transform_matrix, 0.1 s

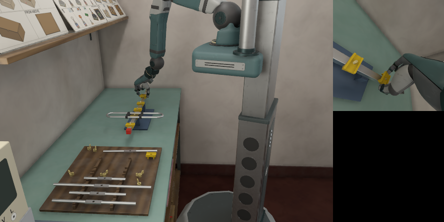R 565 -128 95, 3 -25 -97, 100 7 1, 22, tips 16 20 124, 15 70 125, 7 44 63. Base. Camera -258 1147 623, 43 -82 -39, -89 -46 -3
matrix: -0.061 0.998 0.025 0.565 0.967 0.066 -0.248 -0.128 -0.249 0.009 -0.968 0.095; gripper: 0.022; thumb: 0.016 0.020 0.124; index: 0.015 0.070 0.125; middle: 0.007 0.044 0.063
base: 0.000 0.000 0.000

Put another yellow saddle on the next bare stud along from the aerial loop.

matrix: -0.220 0.970 0.105 0.565 0.892 0.244 -0.380 -0.127 -0.394 0.010 -0.919 0.095; gripper: 0.007; thumb: 0.016 0.030 0.123; index: 0.016 0.062 0.124
